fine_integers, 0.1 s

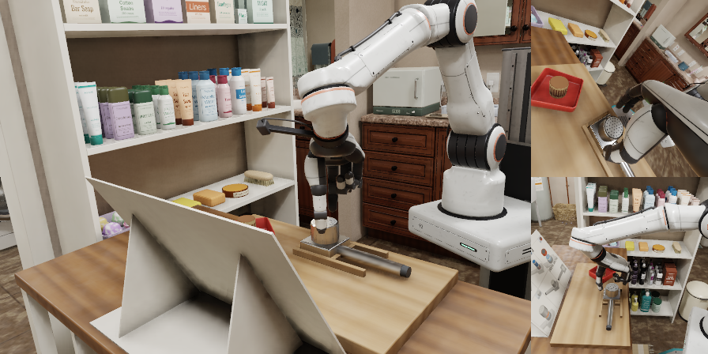R 546 49 115, 1 0 -100, -61 -80 -1, 94, tips 21 9 176, 34 124 178, 9 124 178, -14 58 92, -31 56 83. Base. Camera 982 779 446, -37 -88 -28, -91 40 -6
54627,4880,11517,-29742,10031,-178,9431,2142,878,17617,3379,12433,17810,897,12444,17780,-1395,5783,9191,-3064,5582,8337,0,0,0

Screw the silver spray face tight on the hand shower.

54512,4888,14937,-30153,8867,-90,9519,2156,805,17615,3375,12479,17808,892,12493,17780,-1395,5683,9391,-3039,5590,8392,6,10,-2
